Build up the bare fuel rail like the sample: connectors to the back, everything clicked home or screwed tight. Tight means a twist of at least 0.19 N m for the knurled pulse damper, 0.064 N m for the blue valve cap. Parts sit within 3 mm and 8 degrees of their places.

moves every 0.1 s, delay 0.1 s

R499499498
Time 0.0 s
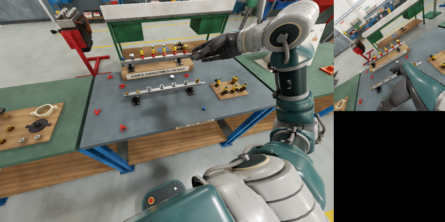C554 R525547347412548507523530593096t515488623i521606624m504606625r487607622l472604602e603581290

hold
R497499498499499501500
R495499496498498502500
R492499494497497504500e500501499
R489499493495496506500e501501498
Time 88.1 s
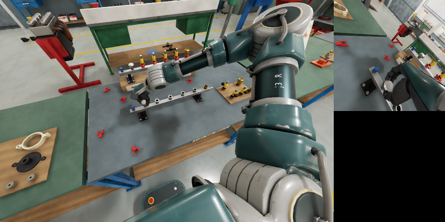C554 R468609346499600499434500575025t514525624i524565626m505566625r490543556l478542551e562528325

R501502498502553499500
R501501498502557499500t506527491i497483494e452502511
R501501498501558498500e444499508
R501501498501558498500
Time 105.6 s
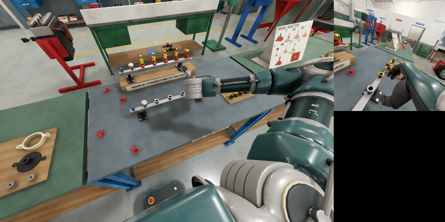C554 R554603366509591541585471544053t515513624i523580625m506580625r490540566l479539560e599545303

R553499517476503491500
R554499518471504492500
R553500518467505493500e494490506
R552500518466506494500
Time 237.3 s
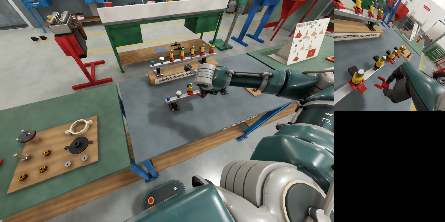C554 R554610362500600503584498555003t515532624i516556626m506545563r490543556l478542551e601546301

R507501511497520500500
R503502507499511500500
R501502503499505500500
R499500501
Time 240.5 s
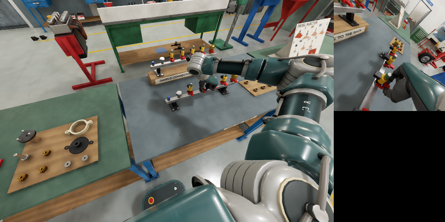C554 R555612372500600501594499535003t516532624i517555626m506545563r490543556l478542551e592544310

hold
R501499497
R501499495
R502499492
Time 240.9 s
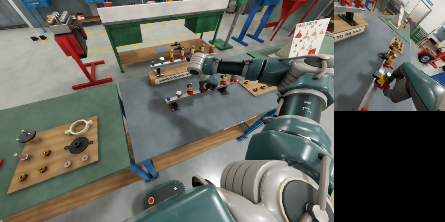C554 R555612371501600501594499535004t516532624i517555626m506545563r490543556l478542551e593545309

R503499490
R503499490
R503499490
R502499492
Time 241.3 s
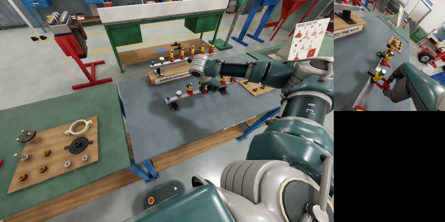C554 R557612367501600501594499535004t517531624i517555626m506545563r490543556l478542551e595545307

R501499494
R500499496
hold
R500500497
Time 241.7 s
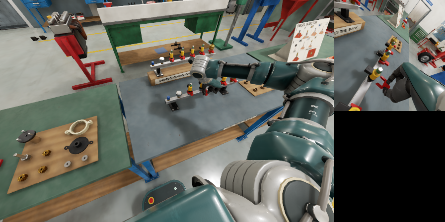C554 R557612366501600501594499535004t517531624i517555626m506545563r490543556l478542551e596546306

Rt502516496
hold
R499499498
hold
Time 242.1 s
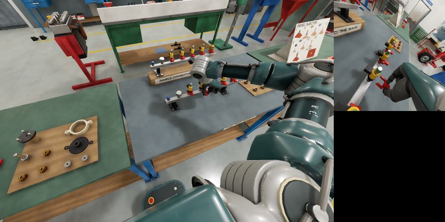C554 R557612365501600501594499535004t516532625i516556626m506545563r490543556l478542551e596546306

hold
R499499501499499500500
R499499503499497501500
R497499505498495502500
R497498507498494501500
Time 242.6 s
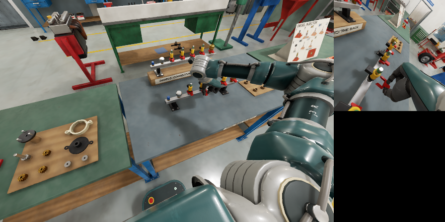C554 R557612367500600500593501538004t516532625i516556626m506545563r490543556l478542551e596546306

R496498508
R495499509
R495500509
R495499509e492496507
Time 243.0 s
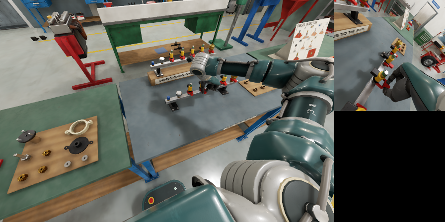C554 R555611371499600498591502542004t516532625i516555626m506545563r490543556l478542551e594545309

R495499510
R495499510
R495499509
R495499509
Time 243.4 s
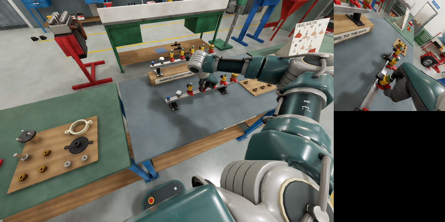C554 R554611375499600497591502541003t513532625i516556626m506545563r490543556l478542551e591544312

R496499508
R497499506t504515495
R499499501
R500499496
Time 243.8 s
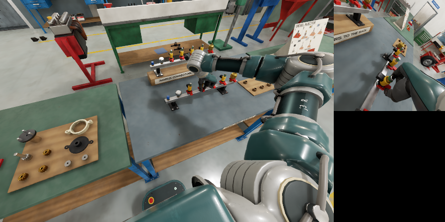C554 R554612376499600497591502541003t512532625i516556626m506545562r490543556l478542551e591544312

R501499494
R501499494
R500499495
Rt501514495
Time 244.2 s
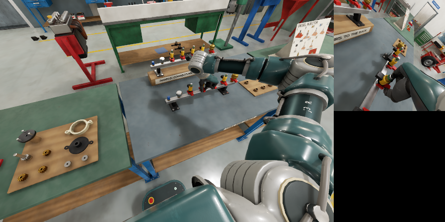C554 R555611373499600498591502542003t515532624i516556626m506545563r490543556l478542551e593544309

hold
R500499496
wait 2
R500499497t500507498i501492497
Rt499500500i499500500
R499499498t500499500i500501500
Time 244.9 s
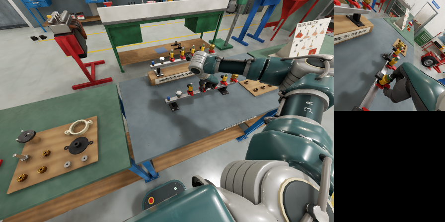C554 R555611373499600498591501542004t515532624i517556626m506545563r490543556l478542551e593544309

R499498498t500499500i500502500
R500495496t500498500i500502500
R501491493502500500500t500497500i500502500
R502483484507501499500t500492500i499510500m500499504r500498504l500498502
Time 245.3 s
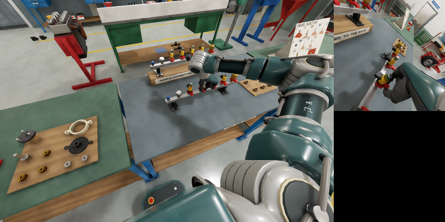C554 R555610372499600498591502542008t515529624i516559626m506545563r490543556l478542551e594544308

R503476472513501497500t500488500i499515499l501497503
R503471459521501496500t500484500i499518499m500499508r500498507l501498505
R503472451526501494500t500483500i500518500m500500505
R503478452525500494500t500484500i500516500m500500506r500500504l500499503
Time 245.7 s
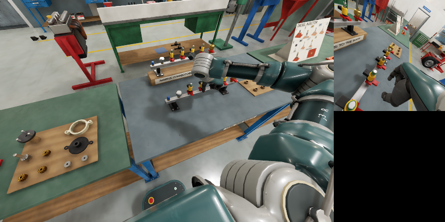C554 R556599360504597522591487539031t515515624i515577625m506543569r490540562l479539555e603546298

R502486458521500494500t500491500r500500502l500500502e514506481
R500493471515500496500t500498500m500500503r500500502e507496489
R500498483509499497500i500501500l500500501e502488495
R500500492504500498500r500500501l500500501
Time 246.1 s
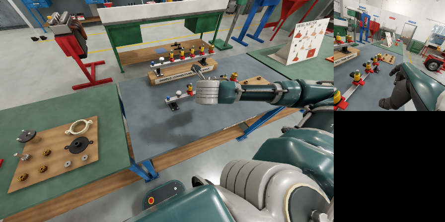C554 R557594346510587549589471534048t515504625i515589625m506544574r490540565l479539558e607545294

R500500496l500500501
hold
hold
hold
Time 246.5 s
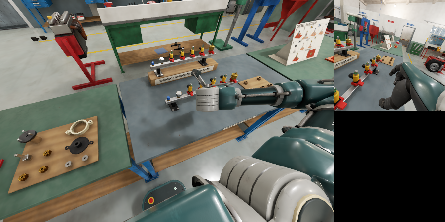C554 R558595345512586550589469533047t515504625i515589625m506544574r490540566l478539559e606545294

hold
hold
hold
hold
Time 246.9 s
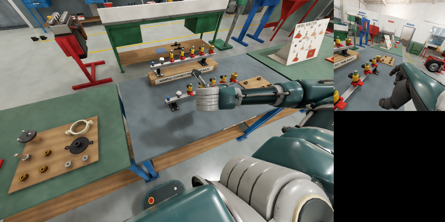C554 R558595345512586550589469533047t515504625i515589625m506544574r490540566l478539559e606545294

hold
hold
hold
hold
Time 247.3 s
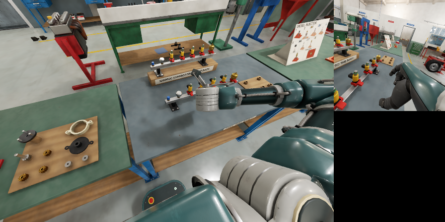C554 R558595345512586550589469533047t515504625i515589625m506544574r490540566l478539559e606545294

done
